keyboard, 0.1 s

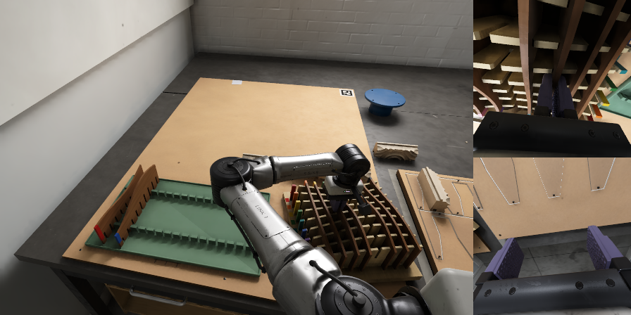R 803 536 358, 0 100 0, 98 0 -20, 94. L 302 647 549, 0 100 0, -100 0 -5, 6. Camera 756, 0 64 77, 100 1 0

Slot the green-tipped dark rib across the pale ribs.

L> x6
